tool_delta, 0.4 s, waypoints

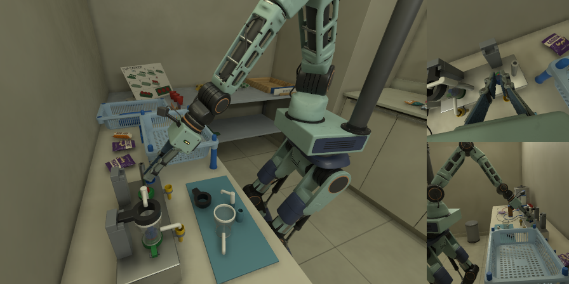R -173 355 444, -64 74 -19, -29 0 96, 12. Base. Camera 509, 1 49 87, 100 -3 0

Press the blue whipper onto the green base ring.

R505498512500500500488 B500500500
